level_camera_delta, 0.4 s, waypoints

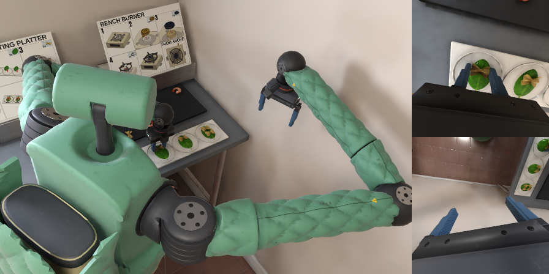R 341 950 1059, 0 100 0, -82 0 58, 110. L -68 1336 1226, -6 99 9, 83 0 56, 41. Base. Camera 1365, 7 71 70, 99 -10 0

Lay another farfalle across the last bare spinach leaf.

R500500500500500500500 L500500500500499500514 B500500500
